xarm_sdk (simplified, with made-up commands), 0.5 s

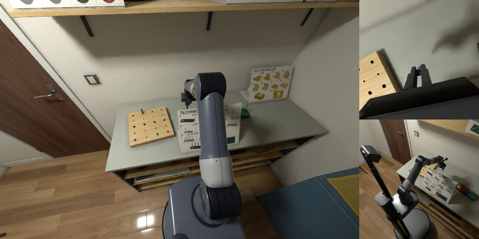R 703 -36 967, 31 -2 -95, -5 -100 0, 13. Base. Head -9 49. Camera 19 140 1598, 64 -11 -76, -16 -99 0
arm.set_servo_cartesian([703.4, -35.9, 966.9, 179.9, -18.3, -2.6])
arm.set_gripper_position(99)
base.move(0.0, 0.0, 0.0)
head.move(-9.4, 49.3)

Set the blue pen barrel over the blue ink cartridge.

arm.set_servo_cartesian([703.3, -36.9, 966.9, 179.9, -18.3, -2.6])
arm.set_gripper_position(0)
base.move(2.0, -116.0, -0.1)
